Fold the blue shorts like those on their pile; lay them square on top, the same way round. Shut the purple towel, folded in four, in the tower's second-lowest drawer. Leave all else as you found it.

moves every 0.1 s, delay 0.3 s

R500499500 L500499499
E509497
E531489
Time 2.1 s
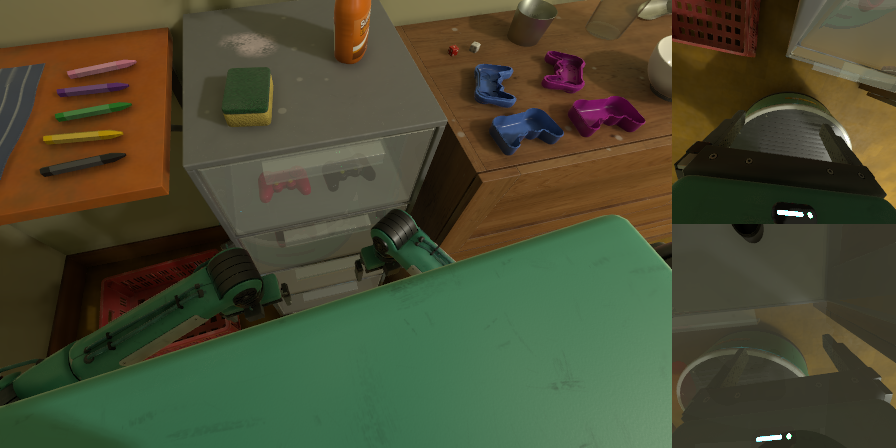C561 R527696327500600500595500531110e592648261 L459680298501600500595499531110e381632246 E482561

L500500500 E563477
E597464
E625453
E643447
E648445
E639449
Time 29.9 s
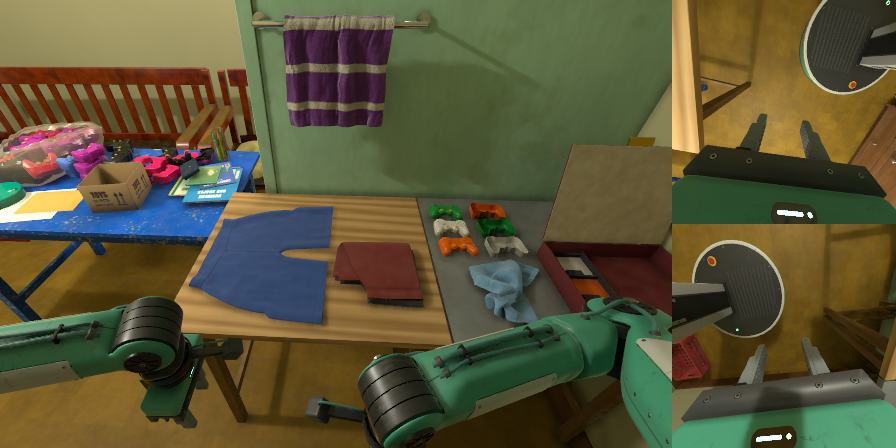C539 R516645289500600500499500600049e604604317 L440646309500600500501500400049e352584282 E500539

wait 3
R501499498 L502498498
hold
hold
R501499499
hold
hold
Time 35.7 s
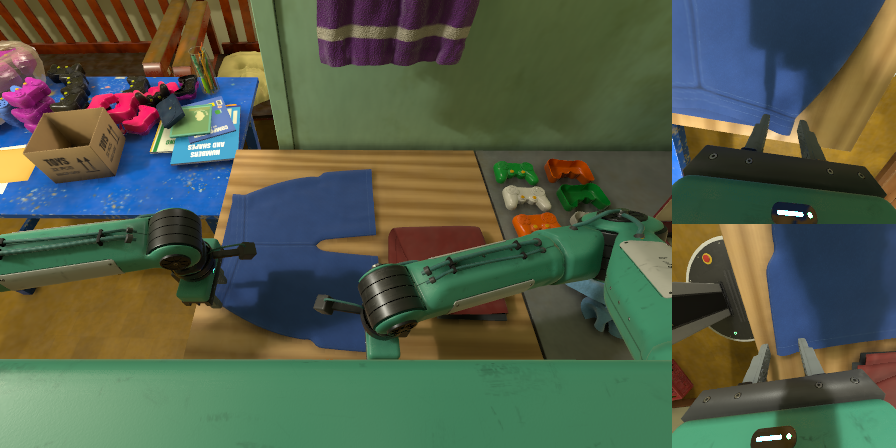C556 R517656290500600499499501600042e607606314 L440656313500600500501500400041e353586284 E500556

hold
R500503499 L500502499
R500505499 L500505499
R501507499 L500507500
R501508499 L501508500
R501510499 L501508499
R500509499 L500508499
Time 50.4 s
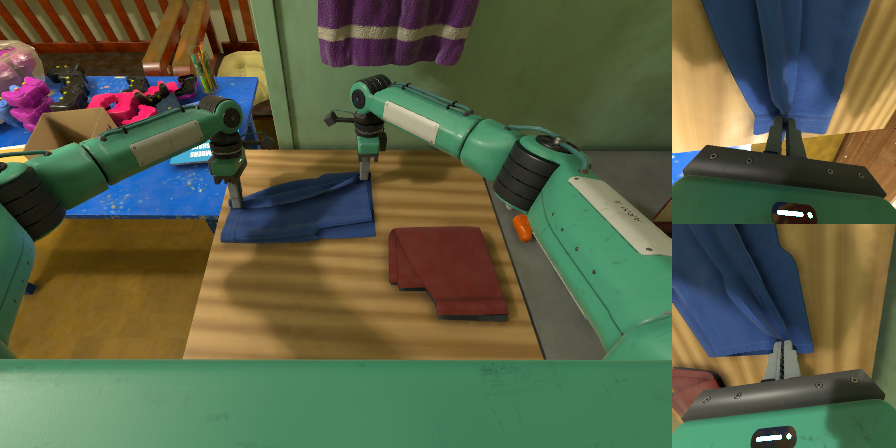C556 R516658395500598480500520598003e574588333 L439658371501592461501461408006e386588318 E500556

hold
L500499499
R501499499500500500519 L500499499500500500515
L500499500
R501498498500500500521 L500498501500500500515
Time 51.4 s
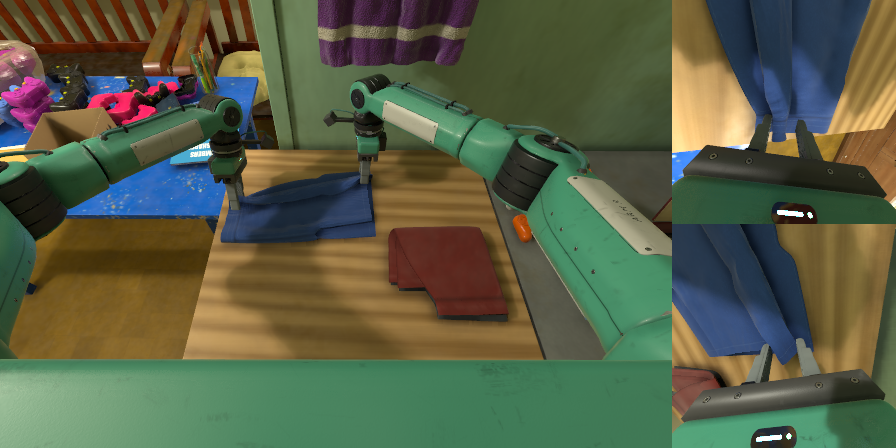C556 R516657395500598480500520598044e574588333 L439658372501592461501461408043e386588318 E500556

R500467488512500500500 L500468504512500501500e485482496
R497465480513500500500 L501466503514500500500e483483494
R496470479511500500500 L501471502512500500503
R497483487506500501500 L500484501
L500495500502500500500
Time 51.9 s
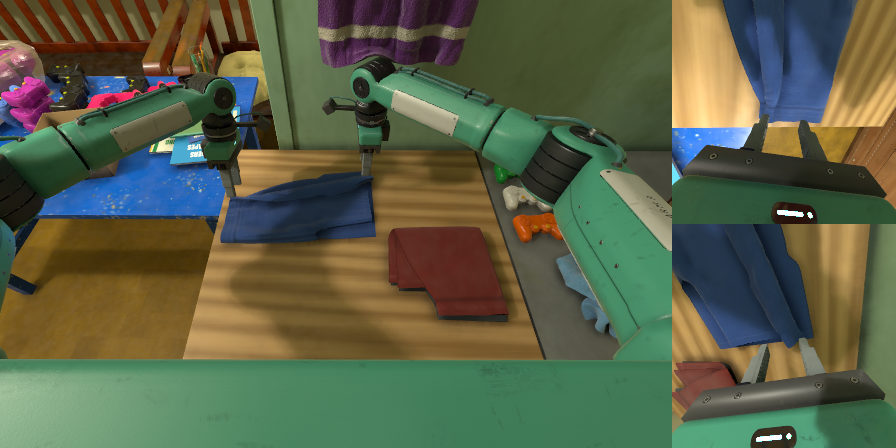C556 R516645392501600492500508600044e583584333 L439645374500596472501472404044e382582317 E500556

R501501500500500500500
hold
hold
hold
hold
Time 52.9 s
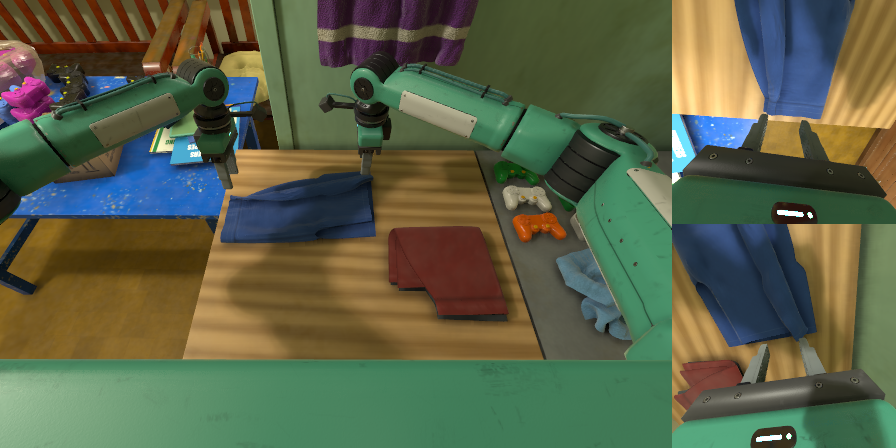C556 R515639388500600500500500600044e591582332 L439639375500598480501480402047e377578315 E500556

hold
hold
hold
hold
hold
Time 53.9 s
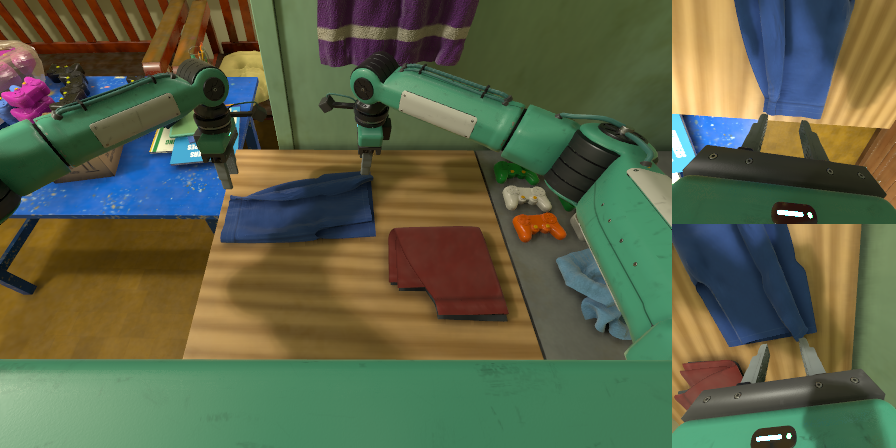C556 R515639388500600500500500600044e591582332 L439639375500598480501480402047e377578315 E500556

R503507495500500500489 L506507494503500500486
R506515491500500500477 L512514489506500500475
R508519489 L514518486507500500500
R507517489500500500492 L513516487507500500491
R506516491e505506496 L511516489506500500500
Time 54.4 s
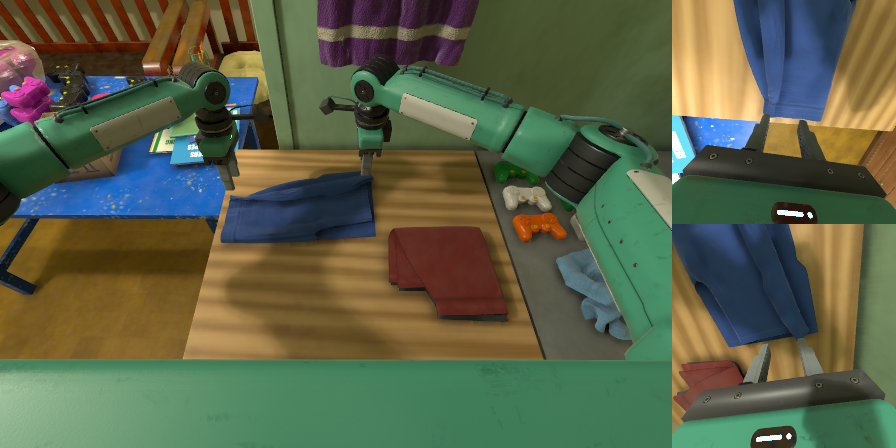C556 R515641387500600500500500600030e591582332 L441641374500598483501483402030e377579315 E500556

R505515493500500500496e503505497 L509515492507500500496
R504514495e502506497 L507514495507500500500
R504514496 L505514497506500500500
R503512497 L503512498504500500500
R502512498 L502511498
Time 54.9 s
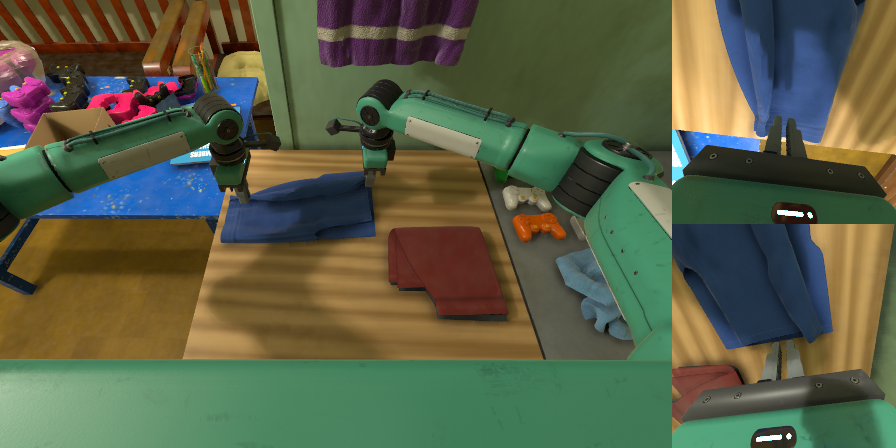C556 R518651383500600500500500600008e595587329 L447651369500600496501496400007e375584311 E500556

R501511499 L502510499
R501510499500500500492 L501510500500500500492
R501509499 L501509499
R501508499 L500508499
R501504499
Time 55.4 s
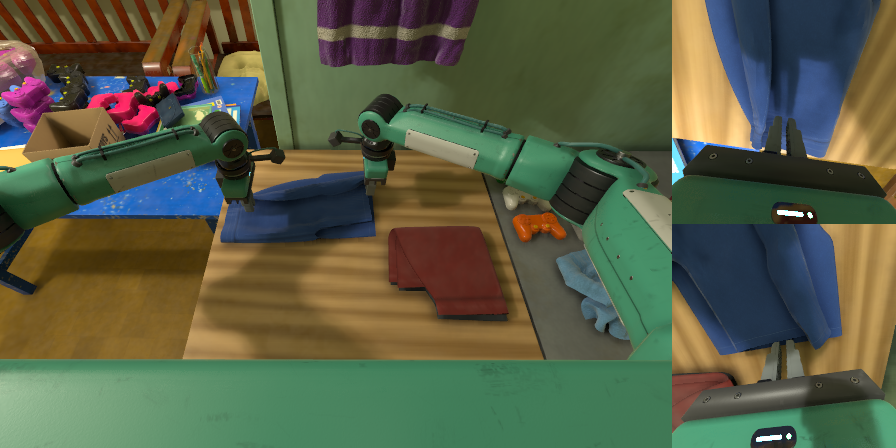C556 R519657382500600500500500600000e595590328 L448657368501600499501499400006e375587311 E500556

hold
L501499499
hold
hold
hold
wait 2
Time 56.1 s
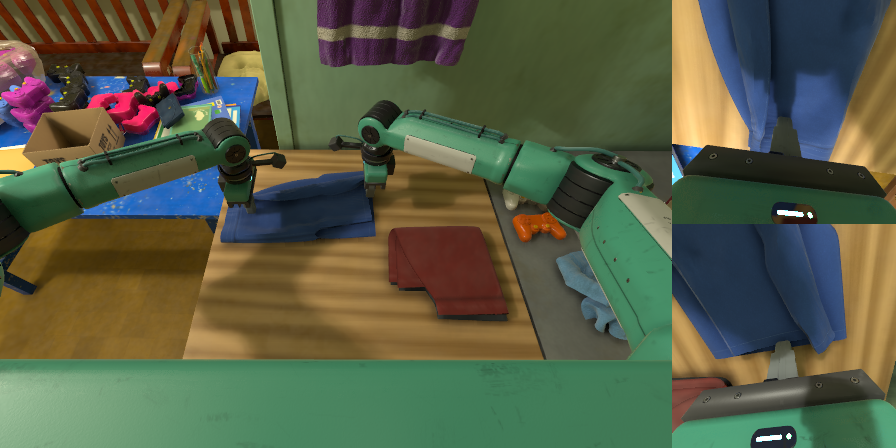C556 R519659382500600500500500600000e595591327 L448660368500600499501499400000e376588310 E500556

L501498498
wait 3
R501499507 L500499505
R501499514 L500499510
R500499517 L500499512
R499499516 L500499512
R500499515 L500499511
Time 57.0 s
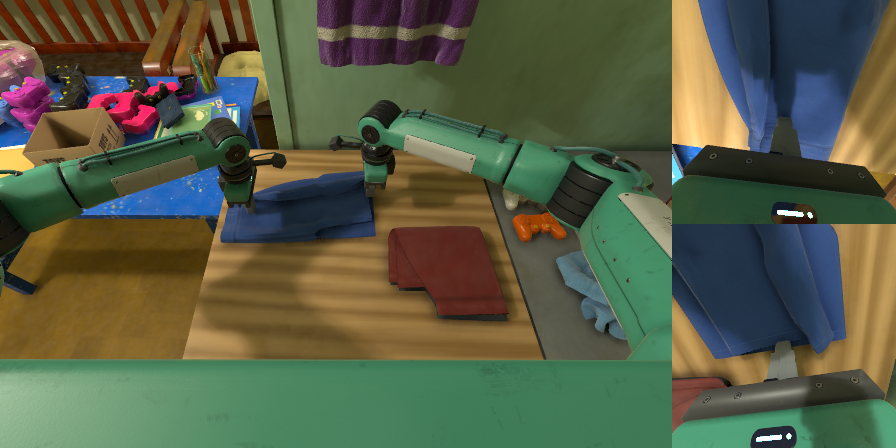C556 R520659384500600500500500600000e593591328 L448659370500600500501500400000e377588311 E500556

R499499514 L500499511
R500499513 L501499511e509497508
R499499513 L502499511
R496499512 L505499512
R493499511 L509499512
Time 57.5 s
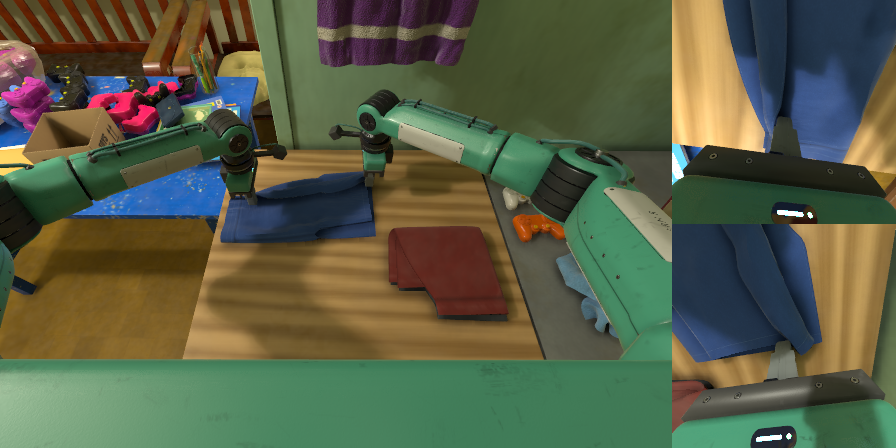C556 R519659392500600499500501600000e588590330 L447659376500600499501499400000e379588313 E500556

R489498509 L513498511
R488498506 L515498509
R486498502 L517498507
R486498499 L516498506
R486499497 L517498504
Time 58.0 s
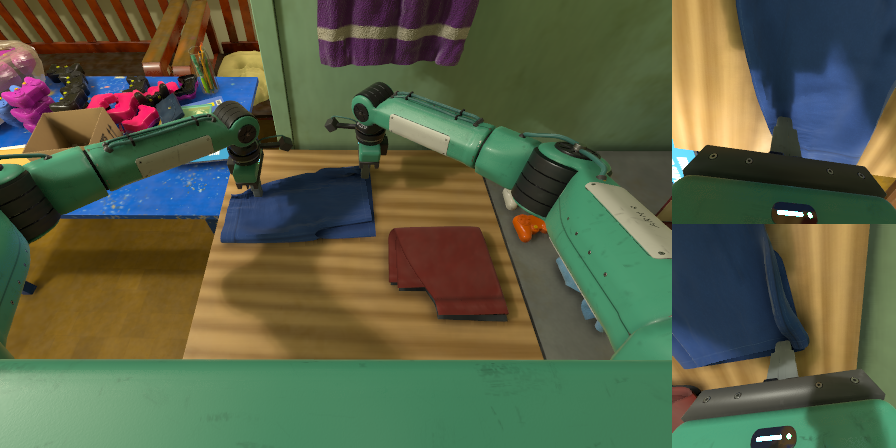C556 R516660398500600499500501600000e581590332 L451660382500600499501499400000e385588317 E500556

R486499496e487497503 L516498503
R486499495 L517499503
R486498496 L515499504
R488499496 L515499503
R490498498 L513498504
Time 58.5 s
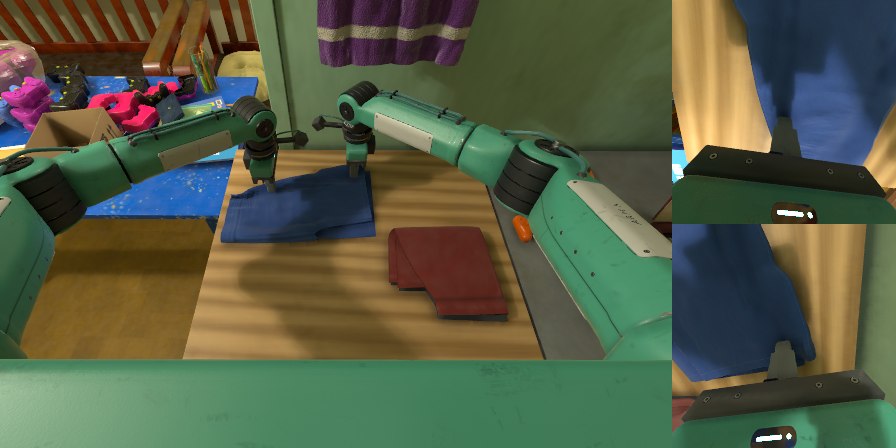C556 R508659398500600499500501600000e574589333 L459659385500600499501499400000e392589322 E500556

R493498501 L511497506
R495497505 L509496509
R496496510 L508496512
R497495512 L507495513
R498496508 L504496508
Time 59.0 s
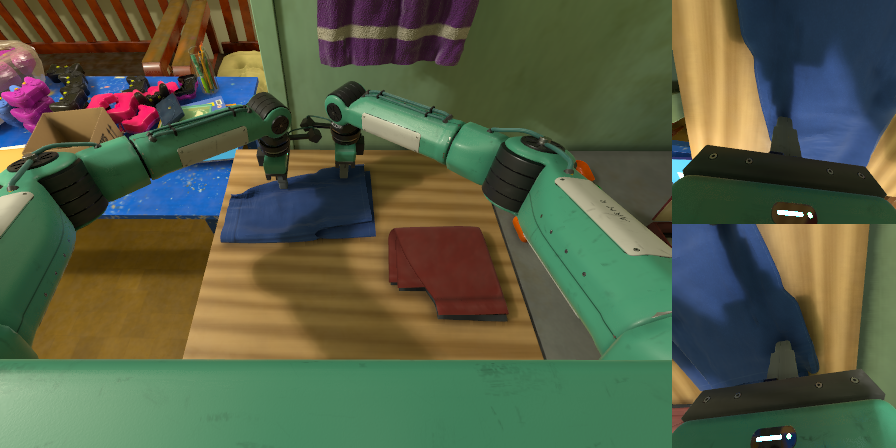C556 R502659398500600500500500600000e570589334 L466659388500600499501499400000e399589325 E500556

hold
hold
hold
R502492495500502501510 L499492501500503500510
R503485491500505501508 L498486503500506500508
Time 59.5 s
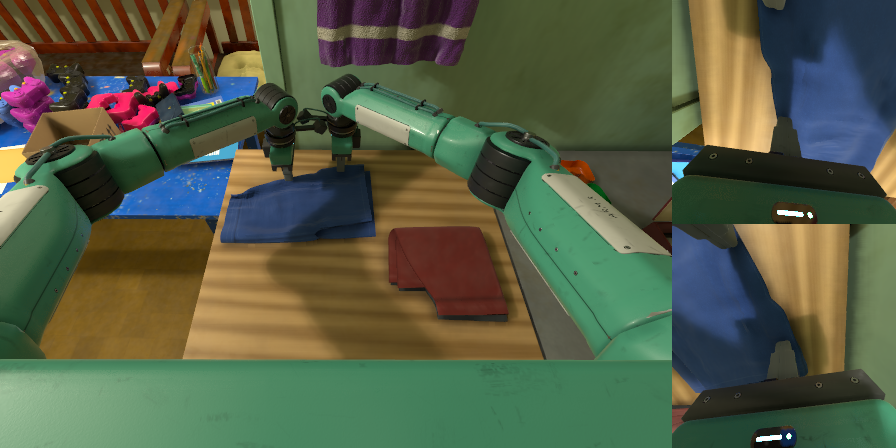C556 R501658402500600499500501600000e564587334 L469657393500600499501499400000e404588327 E500556

R503483488500507501500 L498484505501507500500
R501487487500508501504 L499487504500507500504
R501492486500509501500 L499492504500508500500
R501496485500509501508 L499496504500509500505e505494504
R500498484500509501500 L500498503500510500500
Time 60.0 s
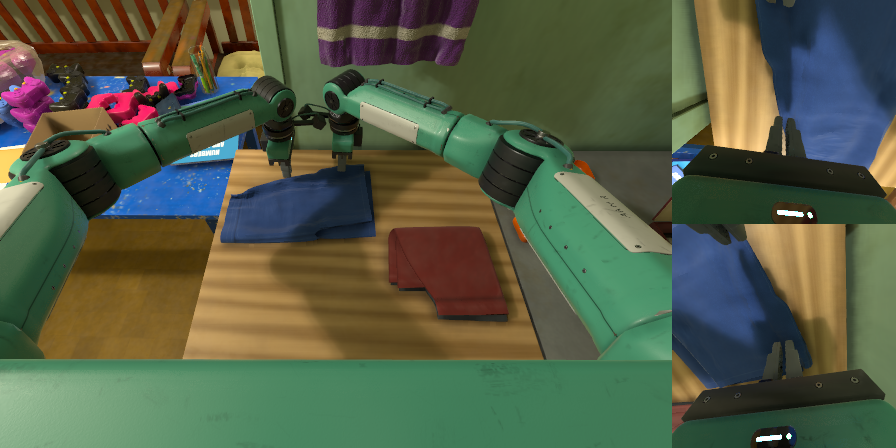C556 R501653399499600500507500600006e571586334 L468653395500600500493500400006e403586328 E500556

R499498483500509501505 L501497503500510500505
R498498482500510501500 L501498502500510500500
R497498481500511502505 L501498502501511500506
R497498482500514502500e509503497 L502498502501513500500
R497498482500516502505 L504498502500516500505
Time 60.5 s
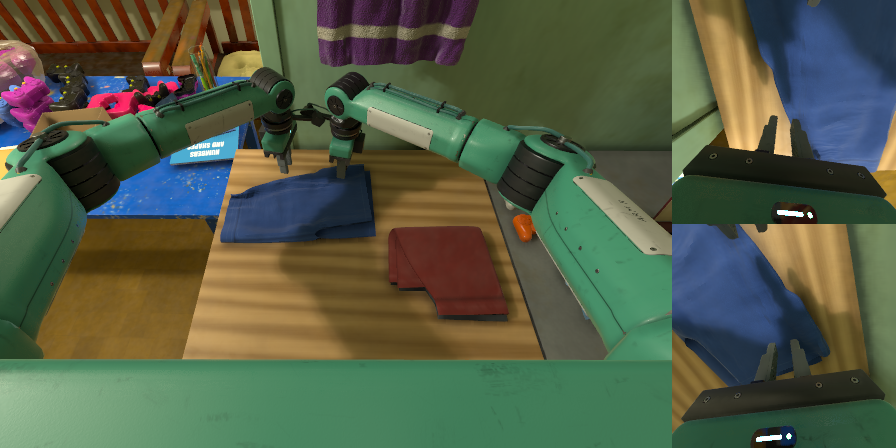C556 R501651392497600501522500598020e576588333 L468651397500600499478499402020e404584329 E500556

R496499482501517501500 L504498501500517500500
R496500481501517501505 L504499501500517500504
R494499482500517501500 L505498500500517500500
R494498483500517501504 L506498500500517500504
R494499484501516501500 L506499499501517500500
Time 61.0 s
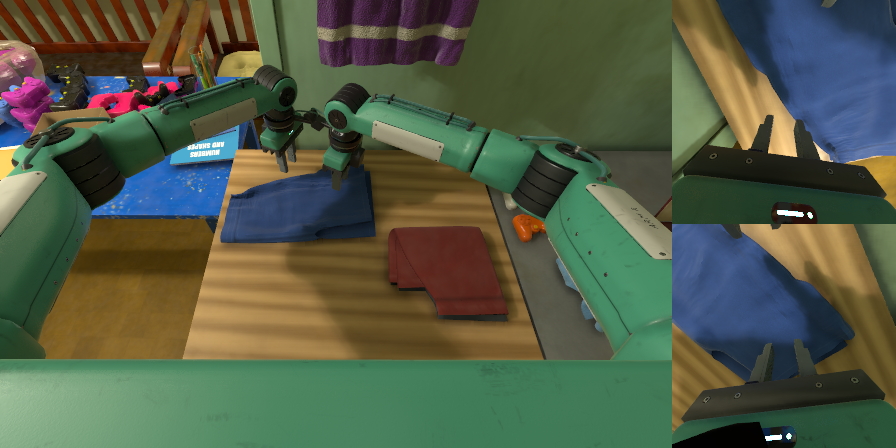C556 R500651383495600503546500589030e582591331 L469651399500600500454500411031e406583330 E500556

R494500484501516501503 L506500499501516500503
R494500485501516501500 L507500499500516500500
R493501486501516501504 L507500498500515500504
R493502486501515501500 L507501498500515500500
R492502486500515501503 L508502497500515500503
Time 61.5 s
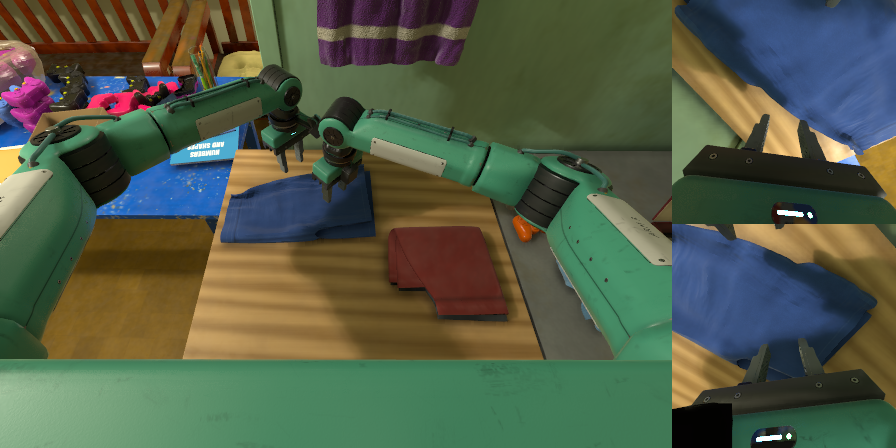C556 R496651374494600506571500571042e584595329 L471651399500600500429500429042e408583331 E500556

R491501487501515500500 L508502496500515500500e508498503
R492502487501515500503 L508502496500515500503
R492503487501515500500 L508502496501515500500
R492504488501515500503e492506498 L508503495500515500503
R491504488501514500500e491505499 L508503494500515500500
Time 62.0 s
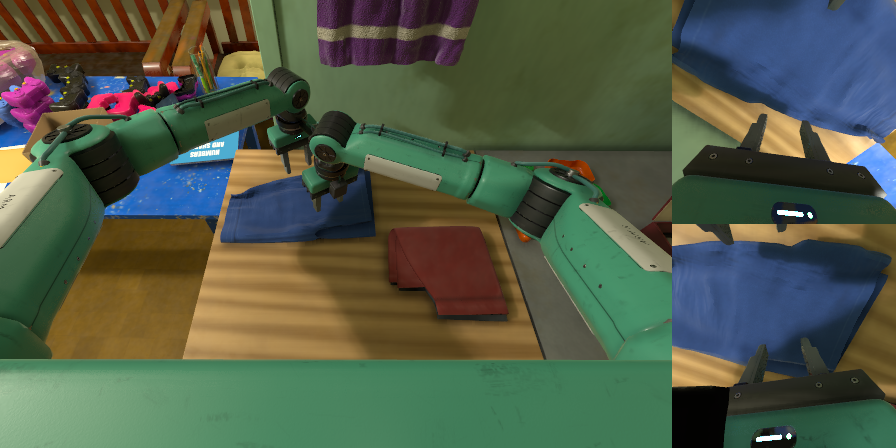C556 R492652368495599510588500548049e583599327 L475652398500600499413500451049e411582331 E500556

R491504489501514500500 L509503494500514500503
R492505489501514500500 L509505493500514500500
R491504490501514500505 L509504493500514500500
R491505490501514500500 L509504492500514500500
R492505491501513500500 L508504492500513500500
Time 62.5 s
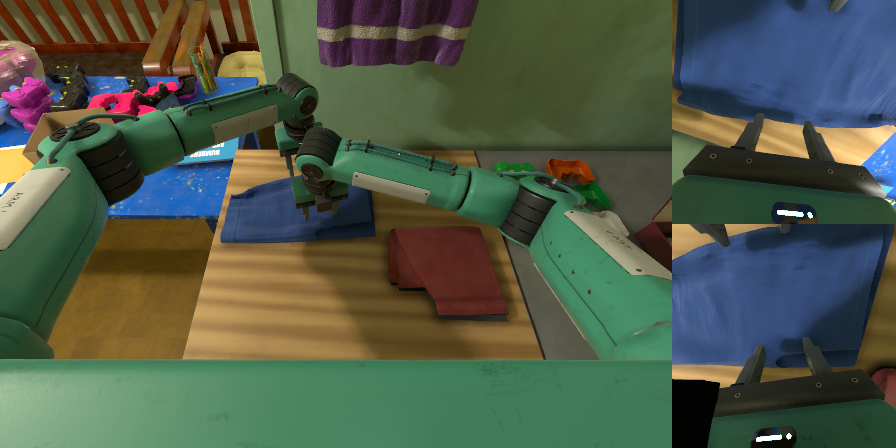C556 R488654362497599513597500523055e579603326 L480654396500600500403500477058e413583332 E500556

R495503494501508500500 L505503494500508500500
L502500497500503500503
R501499499
L500499499
hold
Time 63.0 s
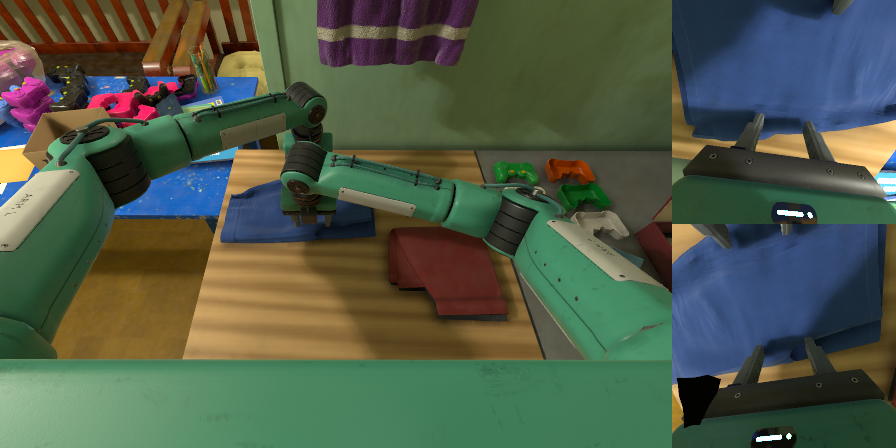C556 R484657358500599515600500501060e574607325 L484657393500600499400500499058e415584332 E500556

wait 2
R500502499 L500502498
R500505499 L499505497
R500508500 L499508497
R499508500 L499508497
R499508500 L500508496
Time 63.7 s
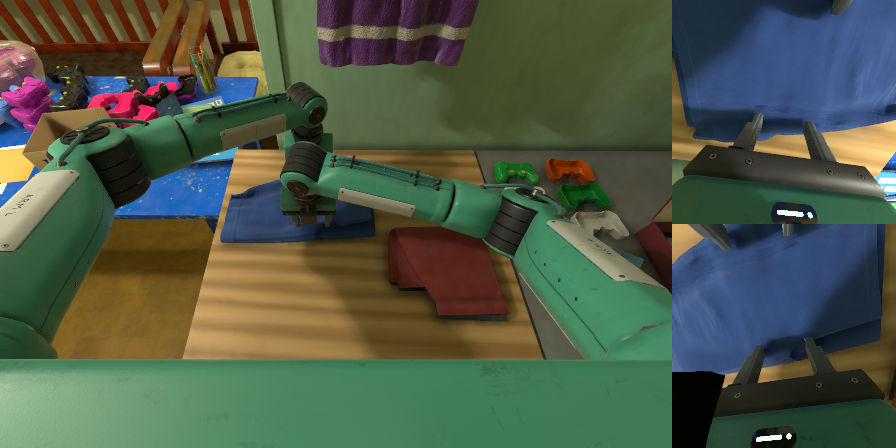C556 R484657358500599515600500501060e574608324 L484658393500600499400500499061e415585332 E500556

R499506500 L500506497
R500503499 L500503498
L500501499501500500497
hold
hold
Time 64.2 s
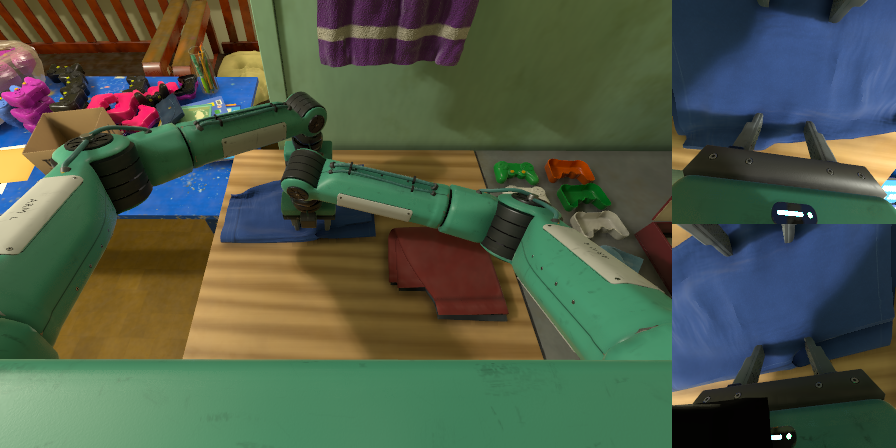C556 R483661358500599515600500501060e574609323 L483662392500600499400500499061e415587331 E500556

hold
hold
R500501499 L500501499
R500502500500500500492 L500502499500500500495
hold
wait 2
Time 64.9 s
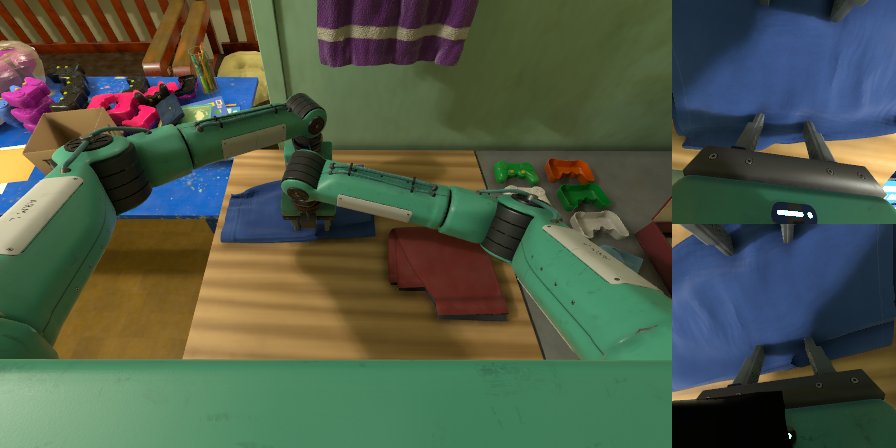C556 R483662358500599515600500501060e573609324 L483662392500600500400500499057e415587331 E500556

R501502499500500500494 L499502499499500500493
hold
L500501499500500500500
hold
R501501499500500499494 L500502499500500500494
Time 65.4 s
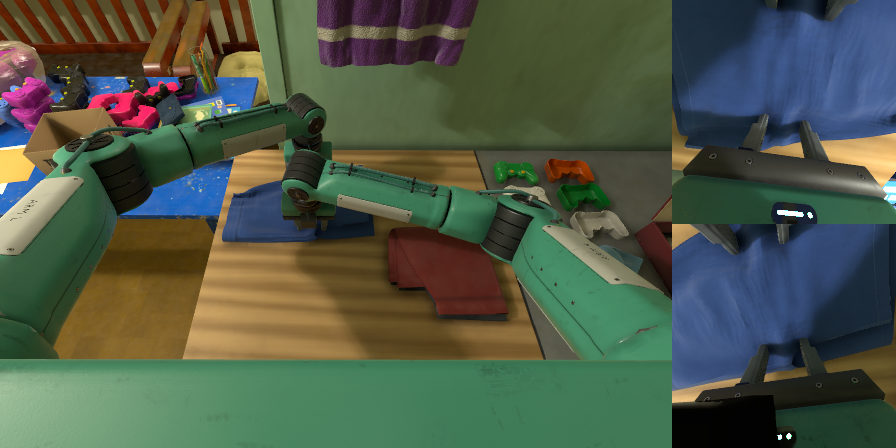C556 R483662358499599515600501501047e574609324 L483662392500600500400500499047e415587331 E500556

hold
hold
hold
R501502499499500500494 L500501499500500500493
hold
hold
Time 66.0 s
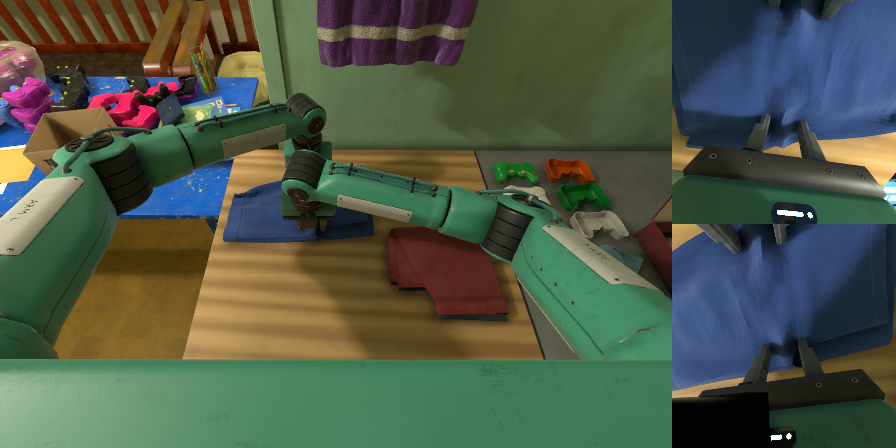C556 R483662358500599515600500501041e574609324 L483662392500600500400500499041e415587331 E500556

hold
R501501500500500499493 L500502498500500500494
hold
hold
hold
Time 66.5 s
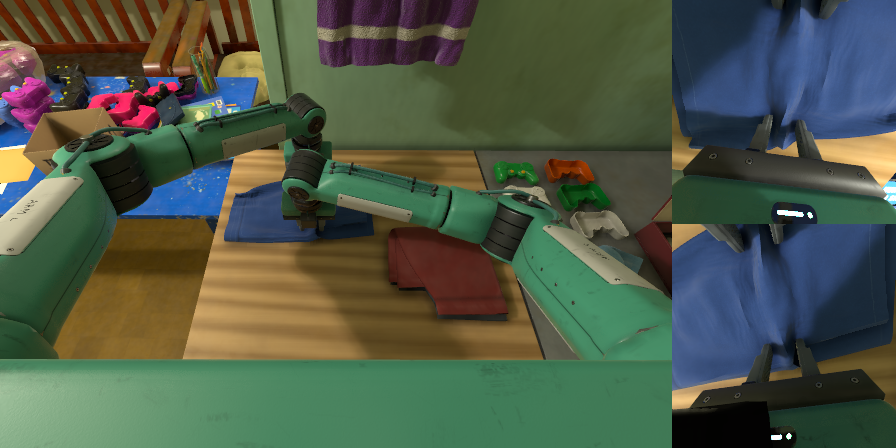C556 R483662358499599514600501501029e574610323 L483662392500600500400500499029e415587331 E500556

R502501499501501500494 L499502499500500501494
hold
R501502500
hold
R501501499500500499494 L500502499500500500493
hold
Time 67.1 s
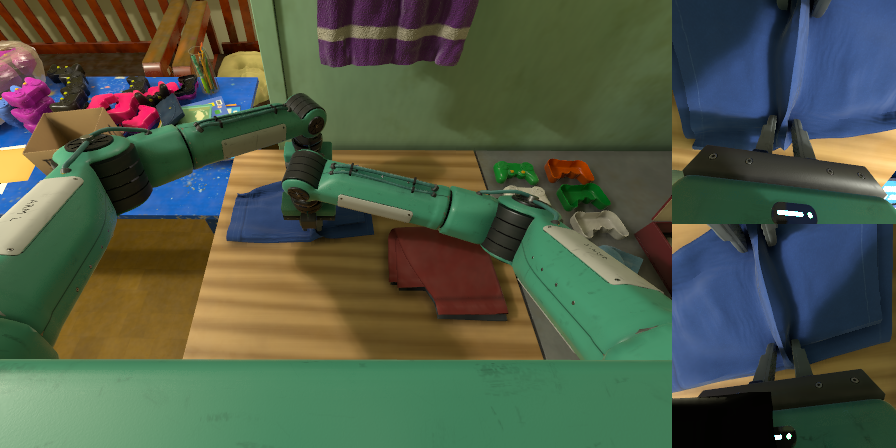C556 R483662358499599515600501500023e574610323 L483662392500600500400500499023e415587331 E500556

hold
hold
R501502500500500500493 L500502499500500500494
hold
hold
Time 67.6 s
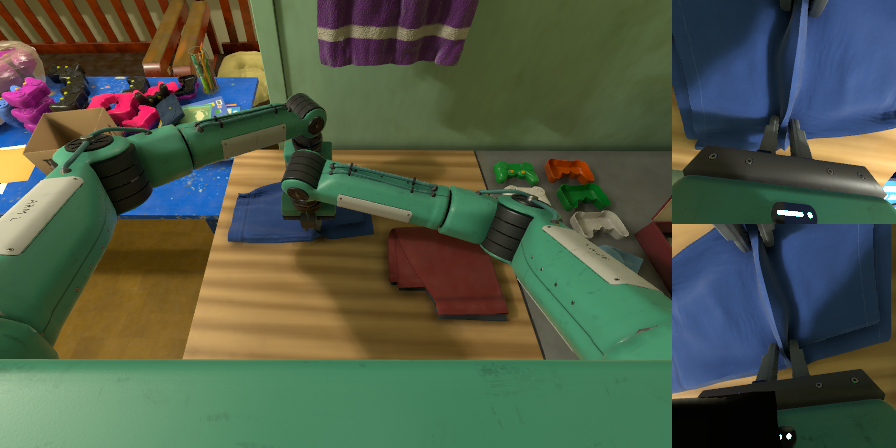C556 R483662358500599515600500500017e574610324 L483662392500600500400500500016e415587331 E500556

hold
R501502499500500500496 L499502499500500500496
hold
hold
hold
L499502499500500500495
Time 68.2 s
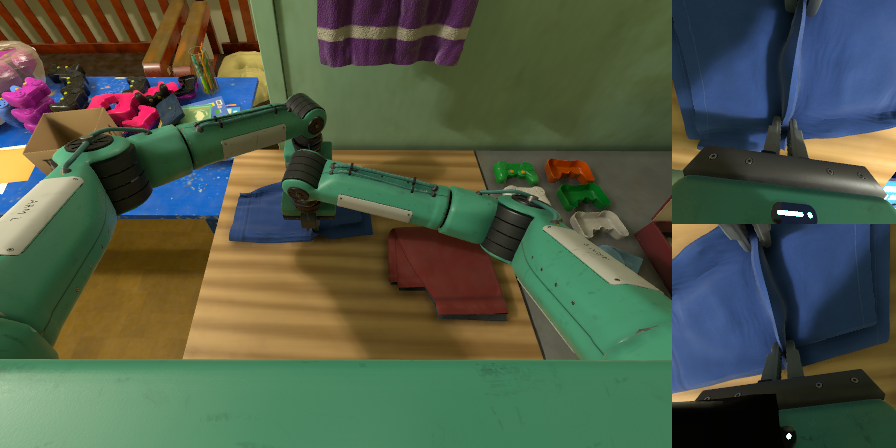C556 R483662358499599515600501500008e574610324 L483662392500600500400500500009e414587331 E500556

L499502499500500500495
hold
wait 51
R501496498 L500495498
R501490497 L500489497
R500485497 L500484496
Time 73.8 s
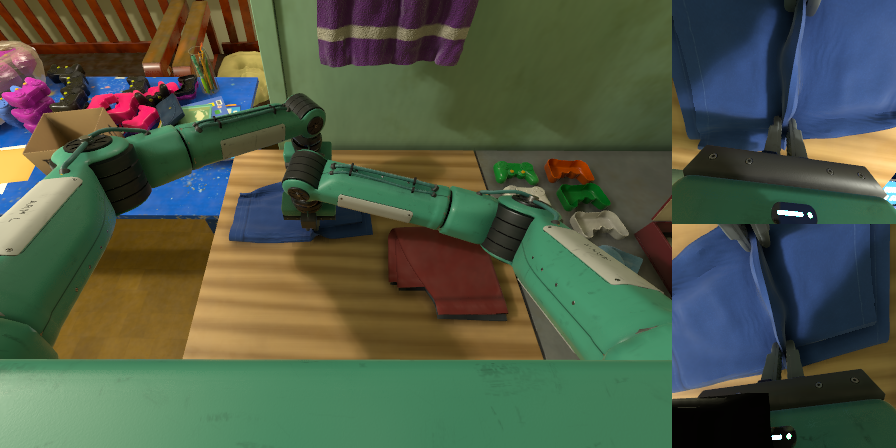C556 R483662358499599515600501500008e574610323 L483662392501600500400501500008e414587331 E500556

R500482496 L501482496e498489503
R501482496 L501482496
R501483496e500491505 L501483496
R501483497 L501483497
R501483497 L501482497
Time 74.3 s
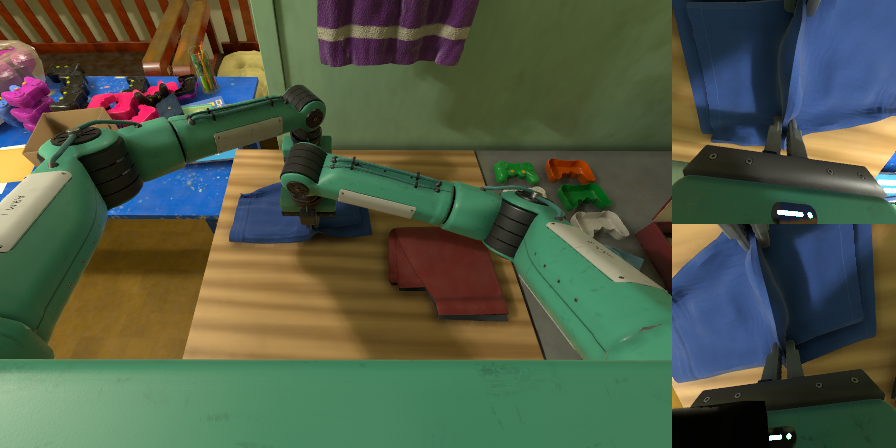C556 R484656357499599515600500500008e574608324 L483656390500600500400500500008e412584331 E500556

R501483496 L501483497
R500484496 L501484497
R500490497 L501490497
R500496498 L500496498
R500499499 L500499499
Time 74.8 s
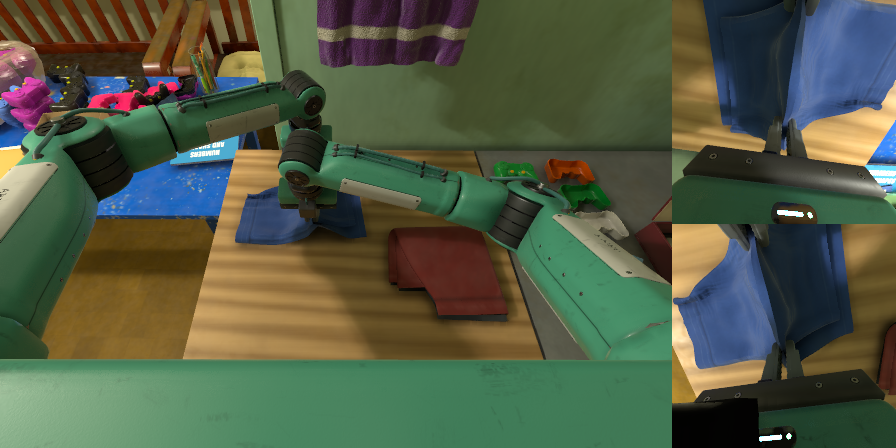C556 R484647355500599515600500500008e575604326 L484647389500600500400500500008e410579332 E500556

hold
hold
hold
R503485494500499500500 L503485494500499501500
R506471488 L505471489
R508463486500499500500 L506463486500499500500
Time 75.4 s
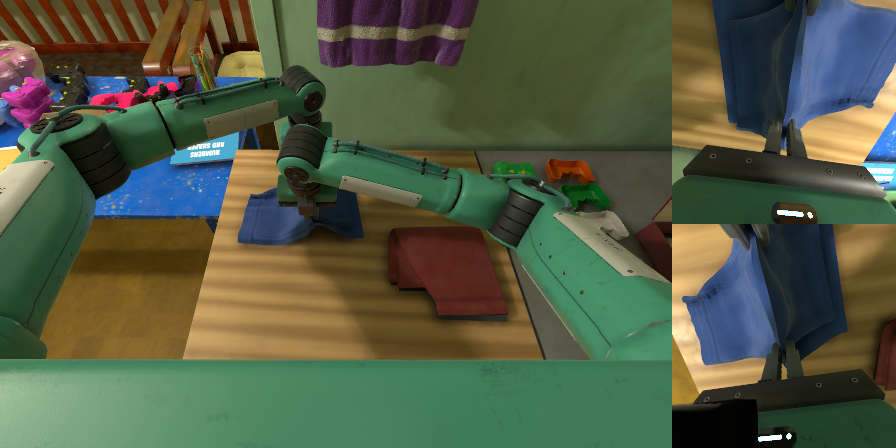C556 R484646355500599515600500500008e575604326 L484646389500600500400500500008e410579332 E500556

R508465485500498500500e510479509 L506465485500498500500
R509467486500497500500e515467513 L507467485500498501500
R511469486499497501500e517461513 L508469485500497501500
R512472485499497501500e516471508 L508472485499497501500
R512474484500497501500e516475505 L508474485499496501500
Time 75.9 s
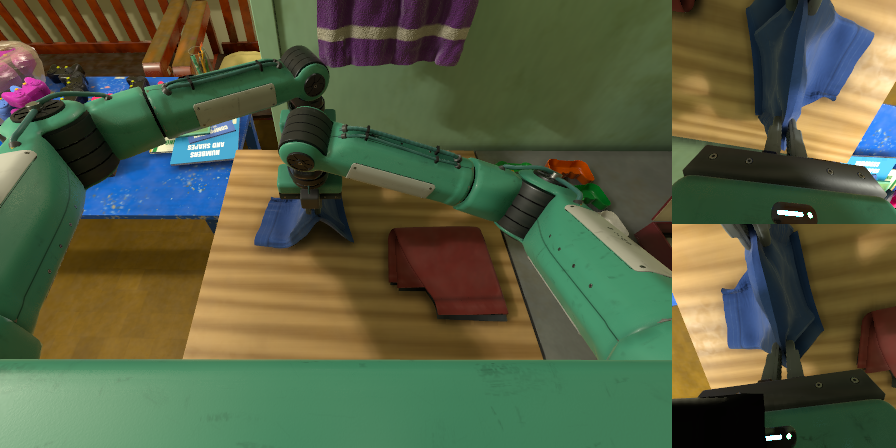C556 R487633350499599515600501502008e578599329 L486633384500600500400500497008e408574333 E500556

R512478484500496501500e517477503 L509478484500496501500
R513482484499495501500e517481501 L509482484500496502500
R515486484499495501500 L509485484500495502500
R516487484500494502500 L509487484500494502500
R518488484500493502500 L510488483500493502500
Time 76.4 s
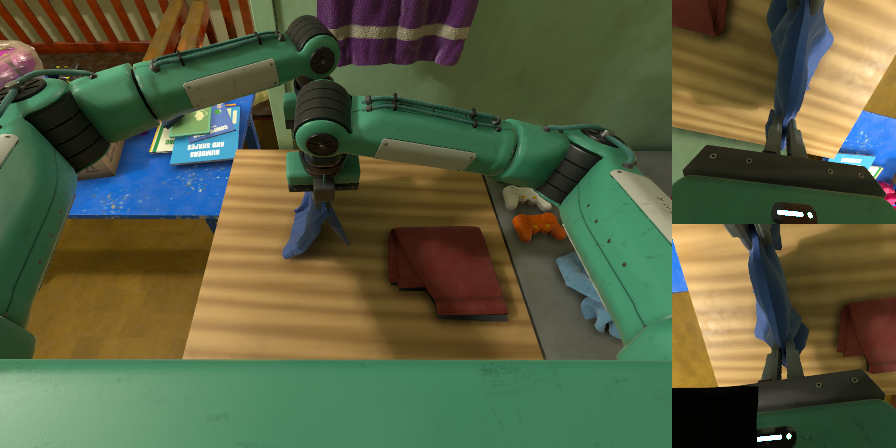C556 R493619343496599515600503508008e587582333 L490619377498600500400498491008e408567334 E500556

R520489483499492502500 L510489482499492502500e509493503
R522490482499490503500 L511489481499490503500
R523490483499489503500 L511490480499489503500
R524491483499488503500 L511491480499488503500
R525491483498488503500 L511491480499488503500
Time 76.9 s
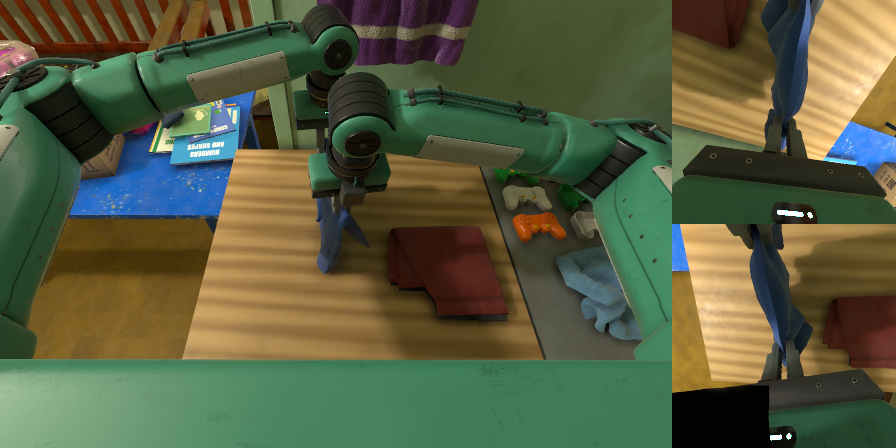C556 R502613335491599514598506520008e597579330 L495613368494600499402494480008e411564335 E500556

R526492484498487503500 L512491479498487504500e515487504
R526492484498486503500 L512492478498487504500e515481504
R526493485498486504500 L512492478498486504500e513484503
R526494485498487504500 L512494478498486503500e513486503
R525495486498487503500 L512495478498487503500
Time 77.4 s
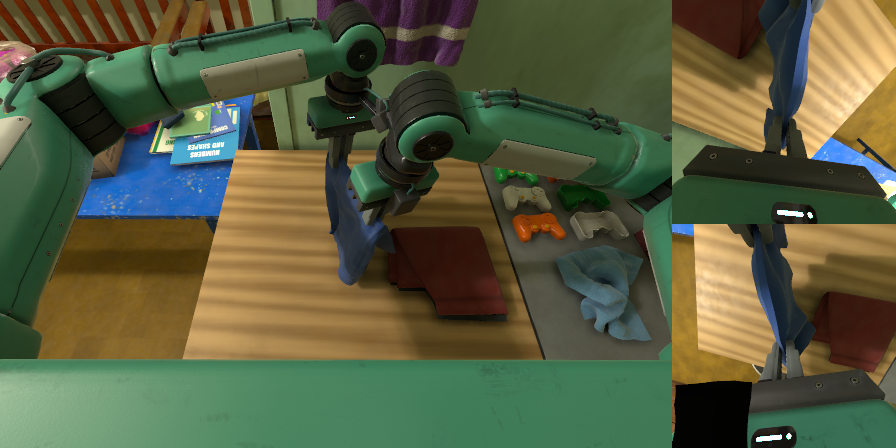C556 R515609327483598508591512540008e614578322 L501609358489599495409488460008e417561337 E500556

R524496486498487502500 L512495478498487503500
R523497487498487502500 L511498478498487503500e512490501
R522497487498487502500e524497476 L511498478498487502500e512491500
R522498488498488502500e523495475 L511498479498488502500
R521498488498489502500 L511498479497489502500
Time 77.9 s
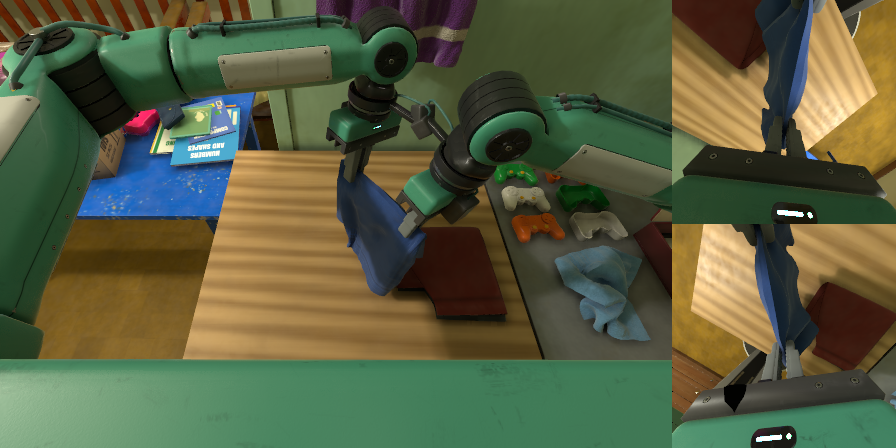C556 R528607321476597500577519560007e630578310 L507607347485598488423481440007e423555338 E500556

R520500488498489502500 L511500479497489502500
R519499489498489502500 L511499480498488502500
R519499490498489502500 L512499479498488502500
R519499490498489502500 L512499479498489501500
R519499490498489502500 L512499479498489501500
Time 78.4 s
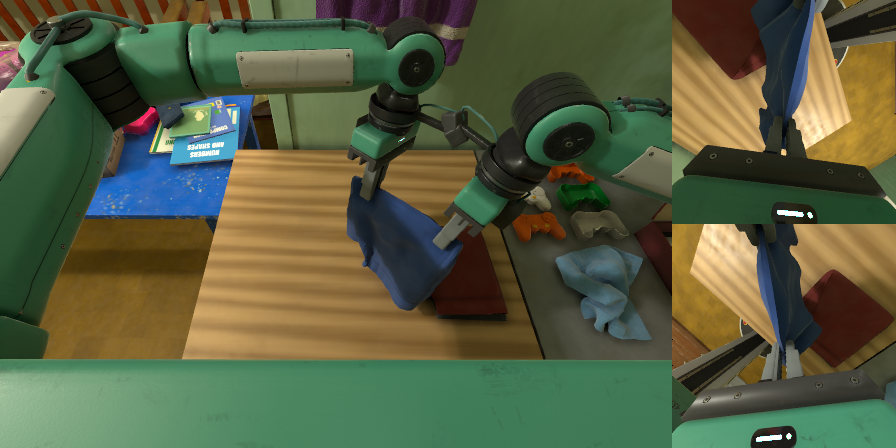C556 R540606315473596491562524575007e642575297 L513606337484597481438475425007e429553339 E500556

R519499490498490502500 L512499479497489501500
R519499490499490502500 L512499479497489501500
R518499491499490502500 L512500479498489501500e511501500
R517500491498489502500 L512500479498489501500e510501500
R517500491498489502500 L512500479497489501500e510502500
